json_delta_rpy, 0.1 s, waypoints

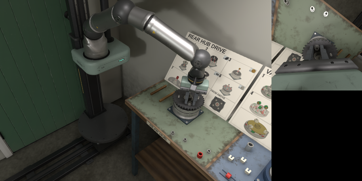R 692 108 912, 1 0 -100, -81 -58 0, 23. Base. Camera 1063 -514 1559, -59 48 -65, 62 78 1

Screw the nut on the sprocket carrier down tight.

{"arm": {"position": {"x": -0.2, "y": -0.5, "z": -0.6}, "rotation": {"roll": -0.2, "pitch": 0.4, "yaw": 42.0}}, "base": {"forward": 0.0, "left": 0.1, "turn_left": 0.0}}
